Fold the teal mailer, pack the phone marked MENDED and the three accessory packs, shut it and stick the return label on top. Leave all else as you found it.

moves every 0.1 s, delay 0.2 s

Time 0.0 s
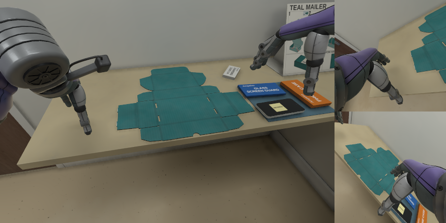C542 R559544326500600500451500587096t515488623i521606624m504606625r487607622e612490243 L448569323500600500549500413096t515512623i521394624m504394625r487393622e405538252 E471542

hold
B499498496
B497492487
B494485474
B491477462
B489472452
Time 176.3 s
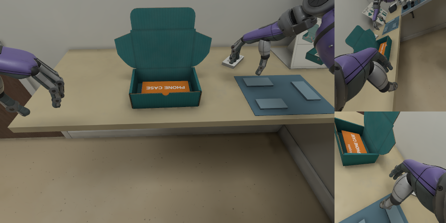C547 R564572368499600500431499573075t515502624i521592626m504591625r487592622e592547284 L435559308500600500413500450040t515480624i521426625m504426625r487425621e377542243 E500547

Rt500504500
Rt500510499i500497500m500497499
R500501500t500498500i500500499m499500500
Rm500501500
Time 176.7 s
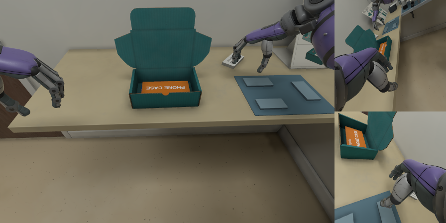C547 R568574372499600500426499567070t515506625i521590626m504590625r487591622e587544288 L435559308500600500413500450040t515480624i521426625m504426625r487425621e377542243 E500547

R500501500i500502500
hold
R500501500
hold
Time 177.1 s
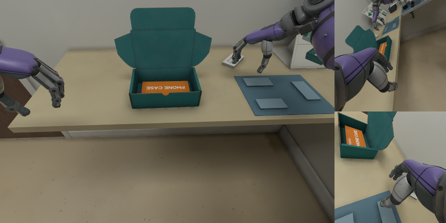C547 R568574372500600500426499567072t515504625i521590625m504590625r487591622e587544287 L435559308500600500413500450040t515480624i521426625m504426625r487425621e377542243 E500547

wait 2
B504499500
B514496502
B528491504
R501502503499500500500 B543487507
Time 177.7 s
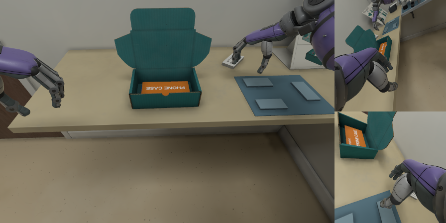C547 R568574373500600501426499567072t515503625i521590626m504590625r487591622e588544288 L436559308500600500413500450040t515480624i521426625m504426625r487425621e377543244 E500547

R501503503 B553484508
B557483509
B557483508
B551484508
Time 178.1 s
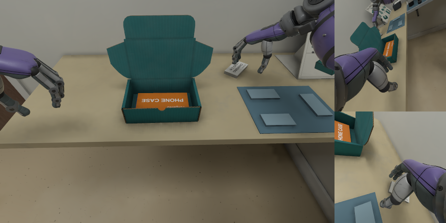C547 R568575372500600500426500567072t515503625i521590626m504590625r487591622e587544288 L435559308500600500413500450040t515480624i521426625m504426625r487425621e377542243 E500547

B541487506
B528491505
B513497502
L499499497
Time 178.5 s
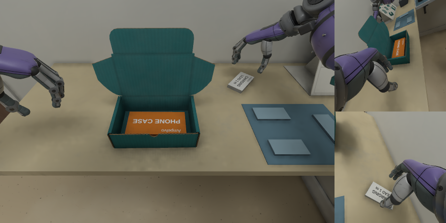C547 R568575372500600499426500567072t515503625i521590626m504590625r487591622e587544287 L435559308500600499413499450040t515480624i521426625m504426625r487425621e377542243 E500547

hold
R500499499
hold
hold
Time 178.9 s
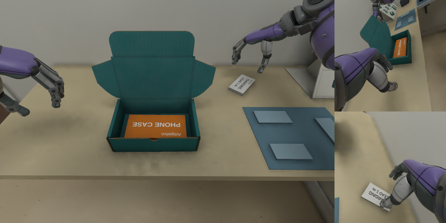C547 R568574372500600500426500567072t515503625i521590626m504590625r487591622e587544288 L435559308500600500413500450040t515480624i521426625m504426625r487425621e377542244 E500547

hold
R501514499
R502528499m500499500r500499500
R503536498500499500500t500503500i500498500
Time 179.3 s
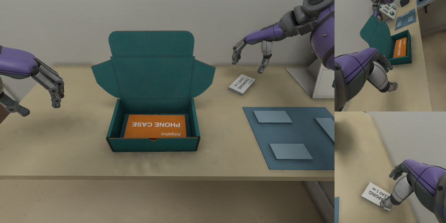C547 R568576372500600500426500567072t515503625i521590626m504590625r487591622e587545287 L435559308500600500413500450040t515480624i521426625m504426625r487425621e377542243 E500547

R502532499t500501500r500498500
R501528499t500502500m500499500
R500523499t500509500i500495500m500496500
R500513500t500501500i500499500m500499500
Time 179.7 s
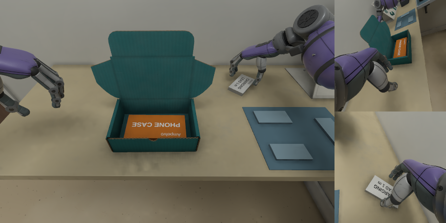C547 R569590372500600500425500566069t515505625i521589626m504590625r487589622e587551286 L435559308500600500413500450040t515480624i521426625m504426625r487425621e377542243 E500547

R500505500t500498500i500501500
hold
Rt500501500i500497500m500497500r500498500
Rt500508500i500491500m500491500r500492500
Rt500510500i500489500m500488500r500488500
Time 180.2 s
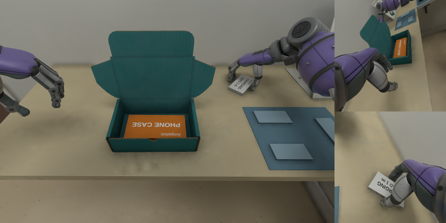C547 R569593372500600500425500566068t515506625i521588626m504588625r487589622e587553285 L435559308500600500413500450040t515480624i521426625m504426625r487425621e377542243 E500547

Rt500509500i500496500m500495500r500490500
Rt500498500
Rt500506499i500496499m500499499r500499500
Rt500514498i500491499m500496499r500498499
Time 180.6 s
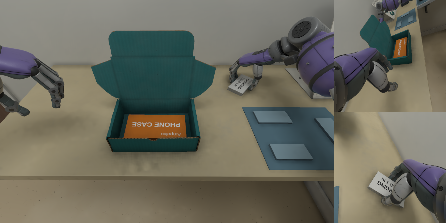C547 R569593372500600500425500566053t515512625i521580626m504579625r487578622e587553285 L435559308500600500413500450040t515480624i521426625m504426625r487425621e377542243 E500547

Rt501520497i500489499m500495499r500497499
Rm500495499r500496499
Rt501520497i499487498m500492499
Ri499486498
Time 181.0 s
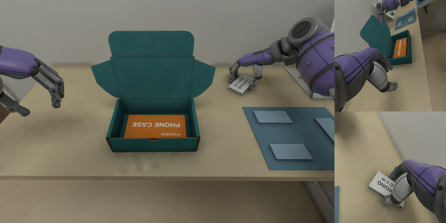C547 R569593372500600500425500566050t516513624i521578625m504579625r487578621e587553285 L435559308500600500413500450040t515480624i521426625m504426625r487425621e377542243 E500547

Rt500520497
Ri500487498
hold
hold
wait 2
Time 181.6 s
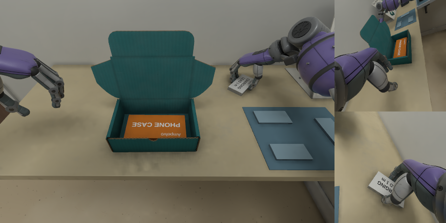C547 R569593372500600500425500566049t516513625i521577625m504577625r487577621e587553285 L435559308500600500413500450040t515480624i521426625m504426625r487425621e377542243 E500547

hold
R500499500
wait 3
R500486499
R500470497
R499456491
R498453481t499520497i500488498m500494499
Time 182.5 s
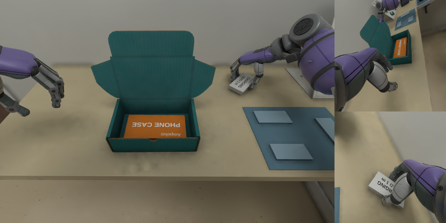C547 R569589371500600500425500566049t516513625i521577625m504577625r487577621e587552285 L435559308500600500413500450040t515480624i521426625m504426625r487425621e377542243 E500547

R496456469500503500500e529495480
R493466459500506500500
R489481451499510500500
R486492446499513501500
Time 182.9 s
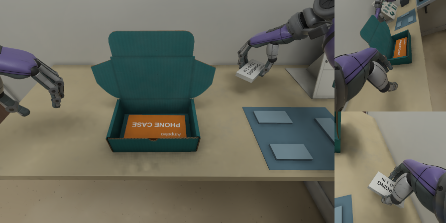C547 R568571362500600501427500568049t515513625i521577625m504577625r487577621e595549281 L435559308500600500413500450040t515480624i521426625m504426625r487425621e377542243 E500547

R485498445499514501500
R485500444499514501500
R483500444499514501500
R481500446499515501500
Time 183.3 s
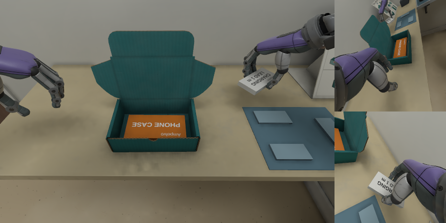C547 R561568338500600501443499582049t515513625i521577625m504577625r487577621e611551262 L435559308500600500413500450040t515480624i521426625m504426625r487425621e377542243 E500547

R473501453499517501500
R464501462499518500500
R454502477498519500500
R448502489499519501500
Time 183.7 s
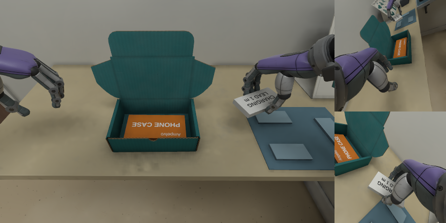C547 R550568318500600501463499593049t515513625i521577625m504577625r487577621e615551256 L435559308500600500413500450040t515480624i521426625m504426625r487425621e377542243 E500547

R444501496500517501500e455507555
R442501498500514500500e453491555
R442501500500511500500e453479550
R442502502499508500500e452474544
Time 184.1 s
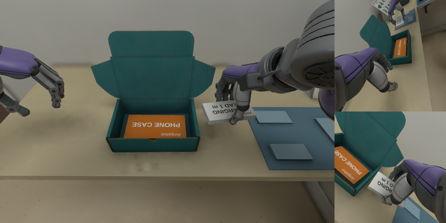C547 R531568315500600501485499599049t515513625i521577625m504577625r487577621e603555271 L435559308500600500413499450040t515480624i521426625m504426625r487425621e377542243 E500547

R443502504500506500500e453470537
R444504504500504500500e453469530
R448505504500503501500e455471523
R456509504500503501500e461478517
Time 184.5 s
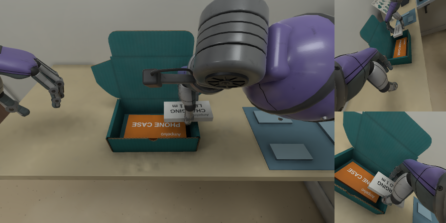C547 R508569316501600500496500600049t515513625i521577625m504577625r487577621e583545290 L435559308500600500413499450040t515480624i521426625m504426625r487425621e377542243 E500547

R470520504e474495509
R482531505e485509503
R493533503
R498529502
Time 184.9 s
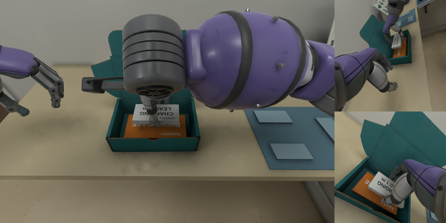C547 R491575318501600500500500600049t515513625i521577625m504577625r487577621e567536297 L435558308500600500413500450040t515480624i521426625m504426625r487425621e377542243 E500547

R500518500
hold
hold
hold
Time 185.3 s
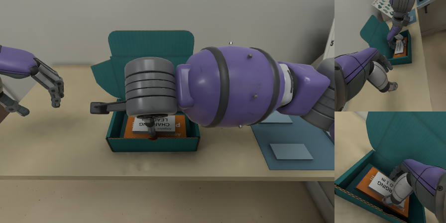C547 R490585319500600500499500600049t515513625i521577625m504577625r487577621e566542297 L435558308500600500413500450040t515480624i521426625m504426625r487425621e377542243 E500547

Rt499510499i500494499m500497499r500499500
Rt501500500i500499500m500499500r500499500
Rt500499500i500501500m500501500r500501500
Rt500499500i500502500m500502500r500502500
Rt500499500i500503500m500503500r500503500
Rt500498500i500503500m500503500r500503500
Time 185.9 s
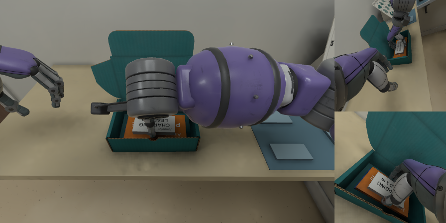C547 R490585319500600500499500600053t516510625i521578625m504578625r487577621e566542297 L435558308500600500413500450040t515480624i521426625m504426625r487425621e377542243 E500547

Rt500497500i500503500m500503500r500504500
Rt500499500i500503500m500503500r500504500
R500494500t500501500
R500483500
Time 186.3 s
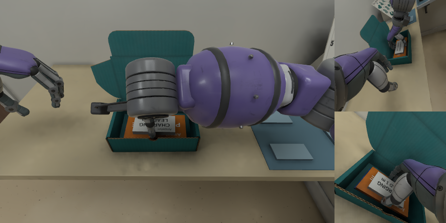C547 R490585319500600500499500600059t516508625i521582625m504582625r487582621e566542297 L435558308500600500413500450040t515480624i521426625m504426625r487425621e377542243 E500547

R502473499
R506468497t499501500e504478501
R515470494e514469499
R524473490e523470495
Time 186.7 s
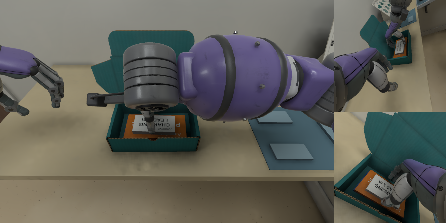C547 R491579318500600500499500600059t516509625i521584625m504583625r487584621e566540297 L435558308500600500413500450040t515480624i521426625m504426625r487425621e377542243 E500547

R529477487e528470491
R527480488e526475489
R519486491e520483491
R509493496e507495496
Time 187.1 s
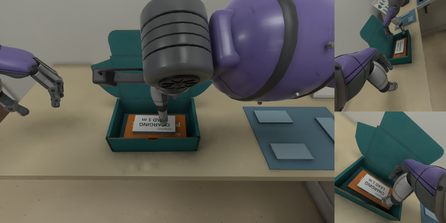C547 R499567315500600501499499600059t515510625i521584625m504583625r487584621e575527295 L435558308500600500413500450040t515480624i521426625m504426625r487425621e377542243 E500547

Re501499499
hold
hold
B495502500
